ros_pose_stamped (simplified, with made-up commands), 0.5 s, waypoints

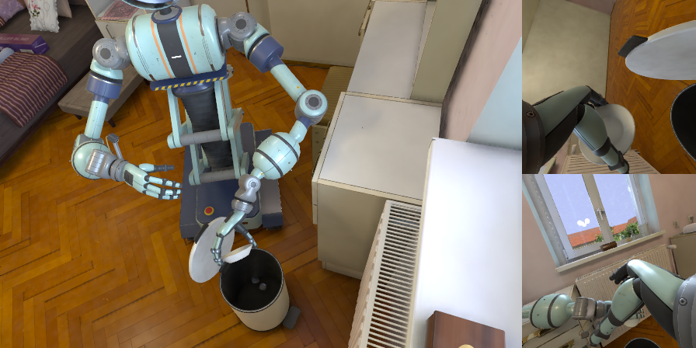R 529 -14 851, -18 85 -49, 88 37 30, 96, tips 15 -12 123, 21 106 124, 4 106 125, -13 107 122. L 682 117 625, 68 15 -72, -35 93 -13, 96, tips 15 15 122, 21 -105 124, 4 -105 125, -12 -101 122. Camera 1115 298 1600, -59 -7 -80, 7 99 -14
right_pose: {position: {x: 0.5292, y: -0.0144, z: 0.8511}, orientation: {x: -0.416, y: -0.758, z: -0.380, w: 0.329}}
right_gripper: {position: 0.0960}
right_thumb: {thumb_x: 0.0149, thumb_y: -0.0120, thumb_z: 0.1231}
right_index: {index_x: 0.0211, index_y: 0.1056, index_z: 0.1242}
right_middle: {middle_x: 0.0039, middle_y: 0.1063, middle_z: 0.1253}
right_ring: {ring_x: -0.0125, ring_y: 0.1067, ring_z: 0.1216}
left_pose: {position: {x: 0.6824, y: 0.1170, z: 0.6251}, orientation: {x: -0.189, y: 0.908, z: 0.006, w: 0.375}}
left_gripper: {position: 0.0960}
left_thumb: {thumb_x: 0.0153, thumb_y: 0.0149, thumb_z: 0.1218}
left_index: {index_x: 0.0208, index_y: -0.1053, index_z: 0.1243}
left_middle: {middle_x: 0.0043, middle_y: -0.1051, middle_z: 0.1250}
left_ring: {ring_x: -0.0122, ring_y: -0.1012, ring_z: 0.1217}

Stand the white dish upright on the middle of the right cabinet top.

right_pose: {position: {x: 0.5291, y: -0.0144, z: 0.8514}, orientation: {x: -0.416, y: -0.758, z: -0.380, w: 0.328}}
left_pose: {position: {x: 0.6508, y: 0.1665, z: 0.7701}, orientation: {x: -0.445, y: 0.862, z: -0.018, w: 0.244}}
left_gripper: {position: 0.0889}
left_thumb: {thumb_x: 0.0144, thumb_y: 0.0110, thumb_z: 0.1222}
left_index: {index_x: 0.0199, index_y: -0.1017, index_z: 0.1254}
left_middle: {middle_x: 0.0049, middle_y: -0.1006, middle_z: 0.1254}
left_ring: {ring_x: -0.0116, ring_y: -0.0986, ring_z: 0.1222}
